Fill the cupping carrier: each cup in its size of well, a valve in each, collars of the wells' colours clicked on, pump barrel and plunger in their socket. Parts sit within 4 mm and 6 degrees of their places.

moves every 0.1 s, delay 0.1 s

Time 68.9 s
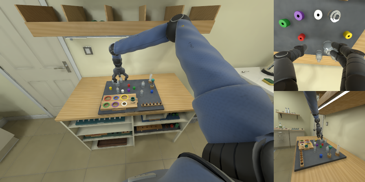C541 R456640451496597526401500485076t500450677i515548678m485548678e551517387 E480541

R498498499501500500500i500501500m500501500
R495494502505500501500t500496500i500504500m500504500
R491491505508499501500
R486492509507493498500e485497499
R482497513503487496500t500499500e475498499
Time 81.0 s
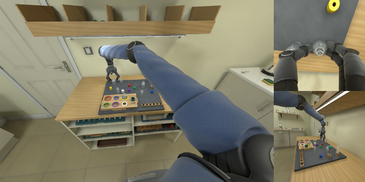C541 R432652471498600510401500486044t500466677i515533678m485530678e506541383 E480541

R499485488515500502500t500515496i500489498m500493498e547486513
R498485484516500502500t500513496m500492498e545490510
R498487479516500502500t500512497m500491498e537487506
R498488472511500502500i500489497
R499489465
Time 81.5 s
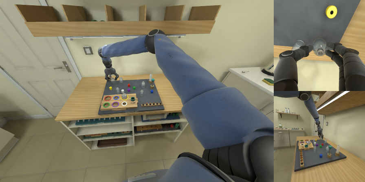C541 R431645462495593536401500486041t500468676i515533678m485530678e528530388 E480541

R499492458495500500500e507493500
R498493454489500499500e499490498
R498496451488499499500e498494499
R499498449489499499500e500498500
R499498449489500499500
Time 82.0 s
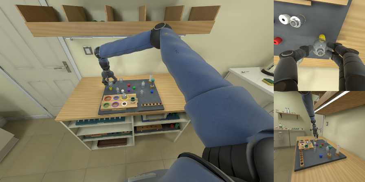C541 R431643437495597523401499485041t500468676i515532678m485530678e533525388 E480541

R499498449488500498500
R498500451486500498500
R498501453485500498500e493500499
R498503456489500499500e492491497
R499504460494500499500e495494498
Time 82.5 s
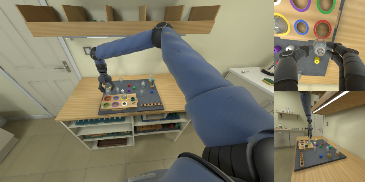C541 R430644411498600503401498485041t500468676i515532678m485530678e533523387 E480541

R500508470
R499509482
R499506492
hold
hold
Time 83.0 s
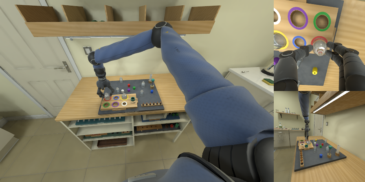C541 R430648402498600500401498485041t500468676i515532678m485530678e532524387 E480541

hold
R500499499
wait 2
R501499500
hold
R500499499
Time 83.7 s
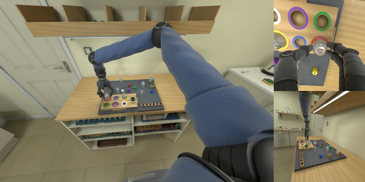C541 R431648403498600500401498485041t500468676i515532678m485530678e533524388 E480541

R499499498
hold
R499500499499500500500
R498502500496500500500
R498503500495500501500
R499504500
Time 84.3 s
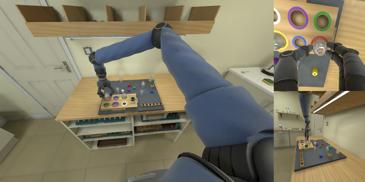C541 R430649403498600496401498485041t500468676i515532678m485530678e533527388 E480541

R500504499
R500504498
R499504498
R499505498
R499505498
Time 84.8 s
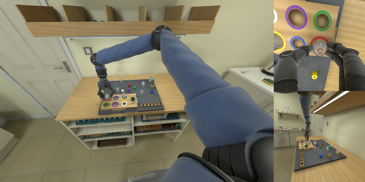C541 R430652403497600495401497486041t500468676i515532678m485530678e532529388 E480541

R500504499
R500503499
R500498499
R500498499
hold
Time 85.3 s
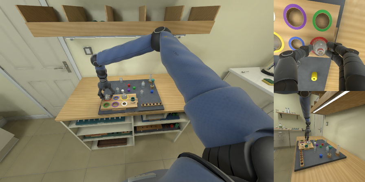C541 R430653403497600495401497486040t500468676i515532678m485530678e532529389 E480541

hold
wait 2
Rt500506499i500494499m500496499
Rt500501500i500499500m500499500
Rt500499500i500501500m500501500
R499499499500499499500t500498500i500503500m500503500
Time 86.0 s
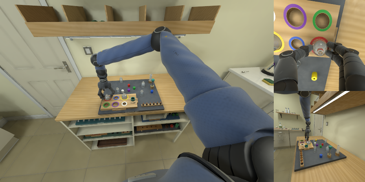C541 R430653403497600495401497486043t500467677i515533679m485531678e532529389 E480541

R499498499t500497500i500503500m500504500
R499495499500499500500t500493500i500507500m500508500
R501486499t500490500i500508500m500510500
R503477500
R510468504
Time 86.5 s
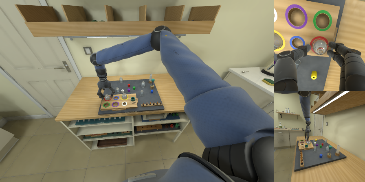C541 R431649403498600495401497484060t500458677i515541679m485540678e534526388 E480541

R520464510e520480498
R530469517503500500500e529480498
R539479522506500500500e535484498
R544489524507500500500e539491499
R544495525507501500500e540496499
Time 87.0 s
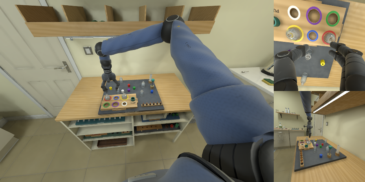C541 R446635412497600501401497484065t500456677i515543679m485543678e551516387 E480541

R544500525507501500500e538500499
R544501525507500500500e539499497
R545501525506500500500
R545501524506501500500
R545501524506501500500
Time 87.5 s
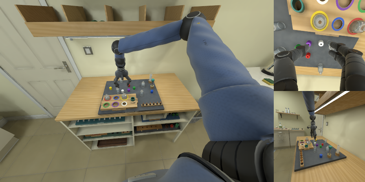C541 R473635429496599514401498485065t500456677i515543679m485543678e574516385 E480541

R545501525507500500500e536504494
R545501526507500500500e536502492
R545501525507501500500e535505492
R544501524508501500500e537507491
R544502524509500500500e537508490
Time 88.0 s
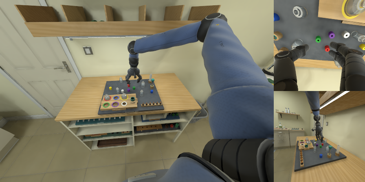C541 R496637443496597525401499486065t500456677i515543679m485543678e595517381 E480541

R543502523e533509490
R539502522501500500500e526509492
R528503517497501500500e512507497
R517504510495501499500
R506502503
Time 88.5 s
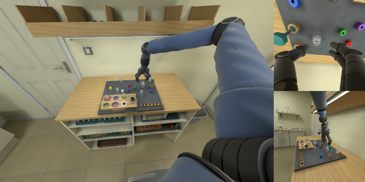C541 R516639455495596527401499486065t500455677i515543679m485543678e605520377 E480541

R501499500
R500498498500500500500
hold
R499500499499500500500t500504500i500495500m500496501
R498509500495500499500t500505500i500494500
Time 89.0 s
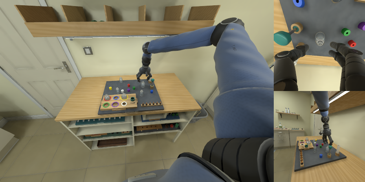C541 R517640455496597525401499486065t500456677i515543679m485543678e605520378 E480541

R498519500490500499500t500505500m500495500
R499526500486500499500t500505500i500494500m500494500
R499526501485499499500t500505500i500494500m500494500
R499519500489499499500t500505500i500494500m500494500
R499511499494500499500t500506500i500494500m500494500
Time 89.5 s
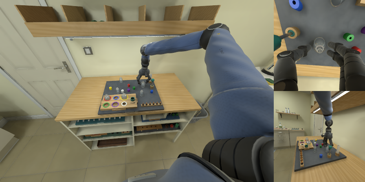C541 R517652455498600504401498485048t500463677i515534679m485534678e593527383 E480541

R500503498t500506500i500494500m500494500
R500500498499500500500t500506500i500494500m500494500
Rt500501500i500498500m500499500
R499497498t500505498i500496498m500496498
R496490495503500500500t500510497i500492498m500493498e500494499
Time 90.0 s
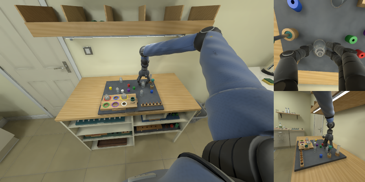C541 R517654455498600499401498485039t500468677i515529679m485530679e592529384 E480541

R491483490506500500500t500513496i500490497m500491497
R482478479506500500500
R474478469504500500500t500512496i500490497m500491497
R468481464m500491498
R465483462499500500500e487492502
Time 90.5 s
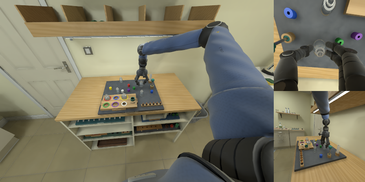C541 R508645445498600508401499485036t500470676i515528678m485528678e594522382 E480541

R464485462498500500500e483491503
R464486462498500500500e482494504
R465487461498500500500e481495504
R465486461498500500500e479495504
R464486461498500500500e478495504
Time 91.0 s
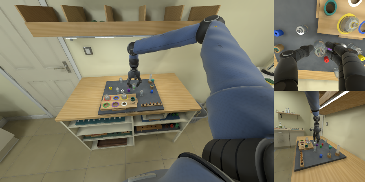C541 R487638422498600505401499486036t500470676i515528678m485528678e585517383 E480541

R464486461498500500500e476495504
R464486461498500500500e476494503
R465487461497500500500e475495503
R465489461e473496503
R464493461498500500500e471499504
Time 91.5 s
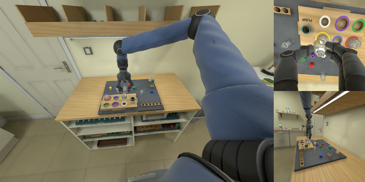C541 R468631401499600502401499486036t500470676i515528678m485528678e570512385 E480541

R464502461498500500500e469504505
R467513464498500500500e469510506
R475525472e475519507
R484534482e482526508
R493531491e490522506
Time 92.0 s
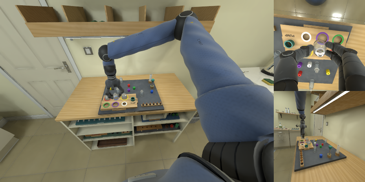C541 R453639385499600500401499486036t500470676i515528678m485528678e555518388 E480541

R497522496e497516504
R499510498e499509502
hold
hold
hold
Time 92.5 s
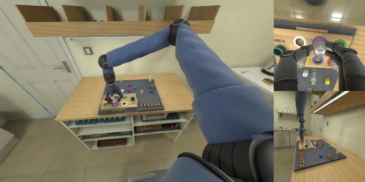C541 R452647384499600500401499486036t500470676i515528678m485528678e553522389 E480541

hold
hold
R499500498
R499502498
R499503499
R499503499
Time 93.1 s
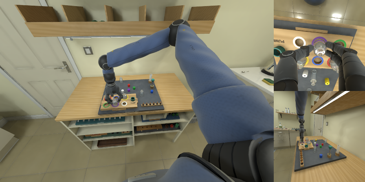C541 R452649384499600500401499486036t500470676i515528678m485528678e553523389 E480541

R499504499
R499504499
R499503499
R500503499
R500504498
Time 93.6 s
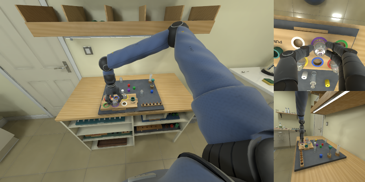C541 R452652384499600500401499486036t500470676i515528678m485528678e552524389 E480541

R500504498
R499504498
R499504499
hold
R500498499
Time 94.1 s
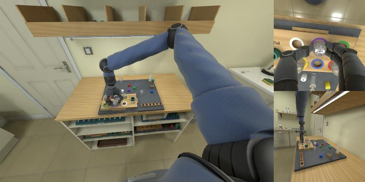C541 R452653384498600500401498486036t500470676i515528678m485528678e552526390 E480541

hold
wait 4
Rt500508498i500494498m500494498
R499499499500499500500t500502500i500498500m500499500
Rt500499500i500501500m500501500
R500498498500499500500t500498500i500502500m500502500
